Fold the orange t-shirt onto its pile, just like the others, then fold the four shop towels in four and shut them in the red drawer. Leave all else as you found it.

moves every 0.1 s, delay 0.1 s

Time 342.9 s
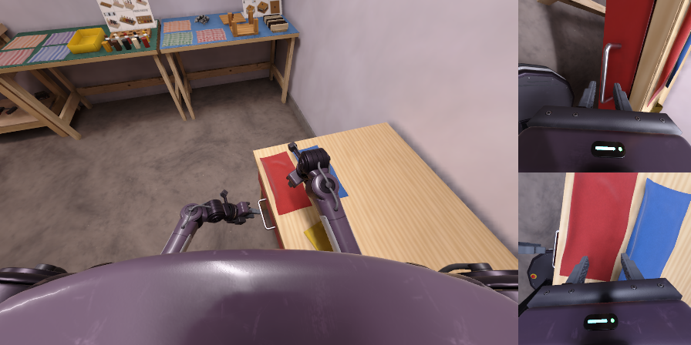C558 R538651332500596526582485555060e562623234 L498690310568571518568429519032e432622226 E500558

L512512503
L512512503
L512512502
L511511503
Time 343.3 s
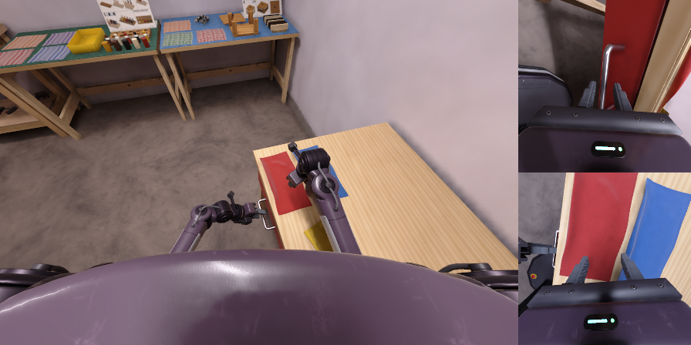C558 R538651332500596526582485555060e562623234 L503695312568571518568429519032e436623230 E500558

L507506501
L502502500
hold
hold
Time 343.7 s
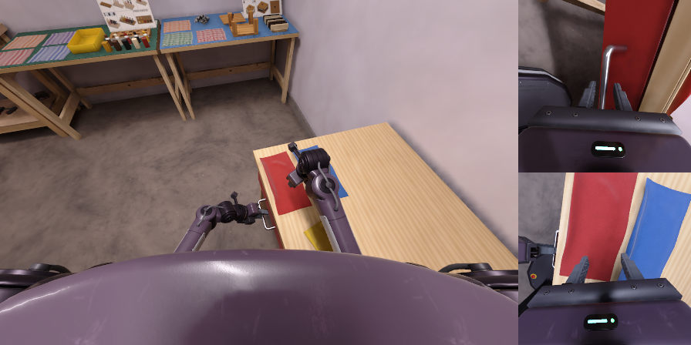C558 R538651332500596526582485555060e562623234 L506698313568571518568429519032e438623232 E500558

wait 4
L499500499
hold
hold
hold
L500499500501500500468
hold
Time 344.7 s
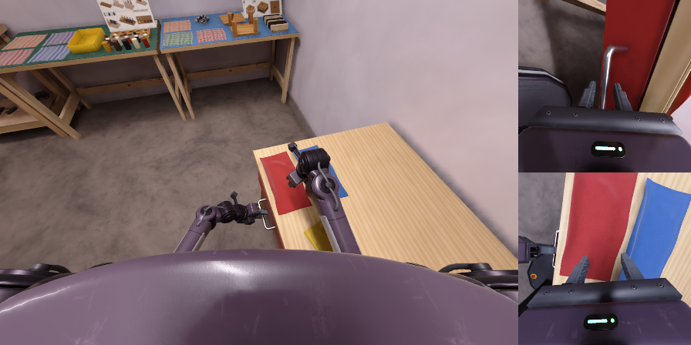C558 R538651332500596526582485555060e562623234 L506699313568571518568429519032e438623232 E500558

L500499499500500500500
hold
hold
hold
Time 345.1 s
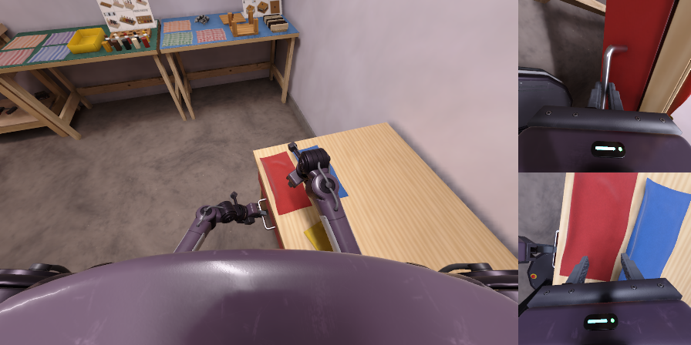C558 R538651332500597526582485555060e562623234 L506698313568571518568429518012e438623231 E500558

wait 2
L497499499
L495499498
L492499497
L492499497
L494499498
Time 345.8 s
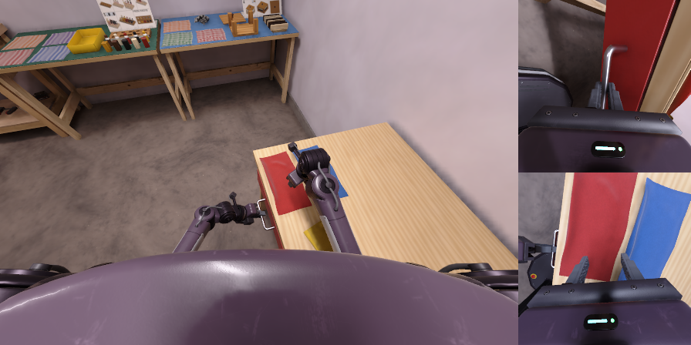C558 R538651332500597526582485555060e562623233 L504698312568571518568429519012e437623231 E500558

hold
hold
hold
L489499496
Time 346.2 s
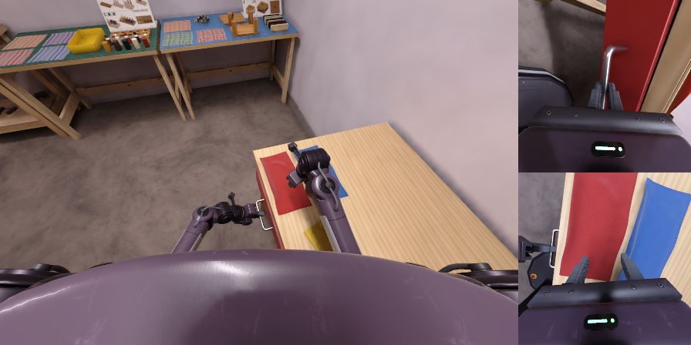C558 R538651332500597526582485555060e562623234 L503698312568571518568429519012e436623231 E500558

L480499494
L476499493
L476499493
L476499493
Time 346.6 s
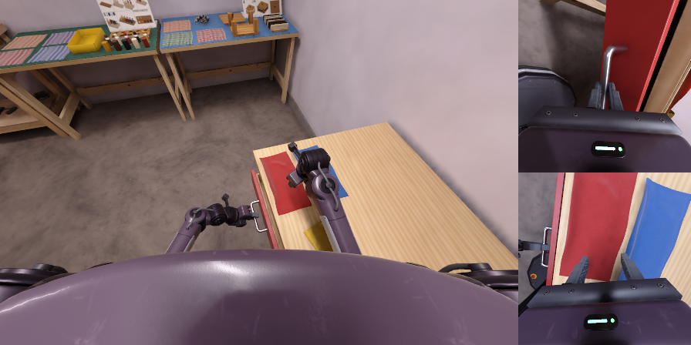C558 R538651332500596526582485555060e562623234 L496698310568571518568429519012e433622228 E500558

L477499493
L478499493
L478499493
L477499493
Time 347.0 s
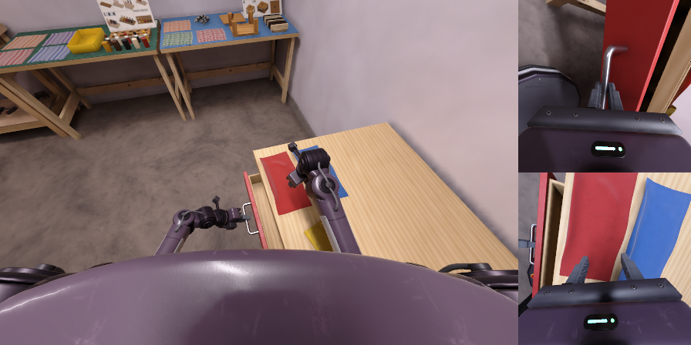C558 R538651332500597526582485555060e562623233 L486698307568571519568429519012e428621226 E500558

L477499493
L477499493
L478499493
L477499493
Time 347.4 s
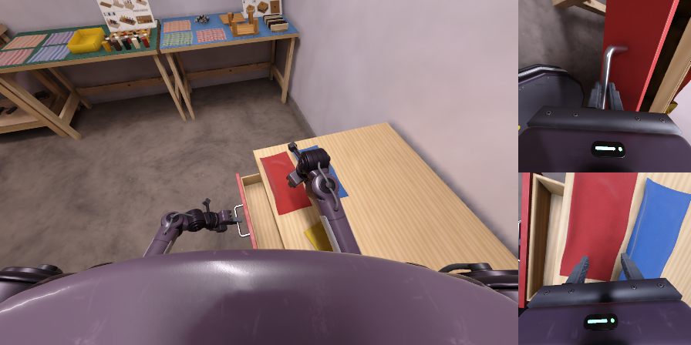C558 R538651332500597526582485555060e562623234 L476698305568571519568429519012e423620224 E500558

L478499493
L478499493
L479499493
L486499495
